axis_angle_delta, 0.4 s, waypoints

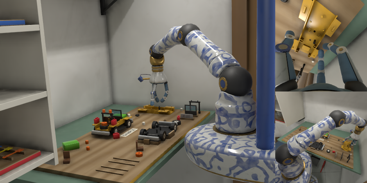R 532 -388 70, -1 1 -100, -1 -100 -1, 58, tips 0 -84 146, 12 7 147, -12 7 147. Base. Camera -203 1212 471, 46 -86 -20, -89 -46 -6

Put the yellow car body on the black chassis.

position: 0.2 0.0 -3.7; rotation: -0.23 -0.73 -0.65 1.2; gripper: 5.8; thumb: 0.0 0.0 0.0; index: 0.0 0.0 0.0; middle: 0.0 0.0 0.0
base: 0.0 0.0 0.0
